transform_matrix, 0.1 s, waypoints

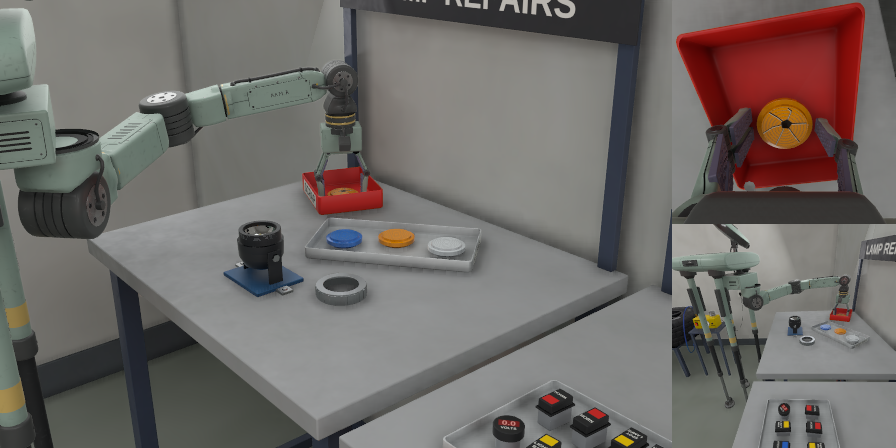R 787 298 25, 0 0 -100, 98 -21 0, 79. Base. Camera 274 -1301 615, 28 89 -37, 95 -31 -3
matrix: 0.214 0.977 0.003 0.787 0.977 -0.214 0.002 0.298 0.002 0.002 -1.000 0.025; gripper: 0.079
base: 0.000 0.000 0.000

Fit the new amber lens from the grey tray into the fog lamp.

matrix: 0.214 0.977 0.003 0.788 0.977 -0.214 0.001 0.295 0.002 0.002 -1.000 0.053
